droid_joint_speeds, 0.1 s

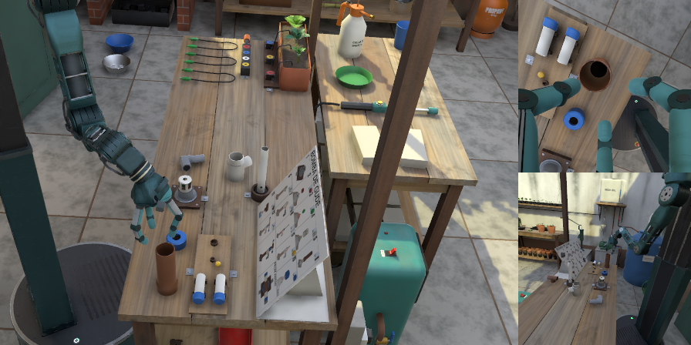R joints 88 17 100 30 -78 126, 144 -477 201, -3 -25 -97, -82 56 -12, 62, tips 0 -40 153, 34 20 153, -34 20 153. Torso joints 792. Base. Camera -169 -1426 1253, 41 64 -65, 87 -48 7

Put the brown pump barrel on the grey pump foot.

[-0.05, 0.55, -0.91, -0.17, -0.03, 0.55, 0.57, 0.000, 0.000, 0.000, 0.000, 0.000, 0.000, 0.000, 0.000, 0.000, 0.000, 0.000, 0.000, 0.00]
